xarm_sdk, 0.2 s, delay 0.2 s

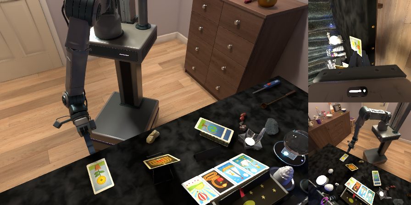R 646 184 28, 63 60 -49, -35 -34 -87, 13. Camera 980 528 692, -69 -20 -70, -29 96 0
arm.set_servo_cartesian([645.8, 183.7, 27.8, -119.1, -0.1, -46.1])
arm.set_gripper_position(100)

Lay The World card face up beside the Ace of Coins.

arm.set_servo_cartesian([644.6, 183.3, 30.6, -119.3, 0.1, -46.1])
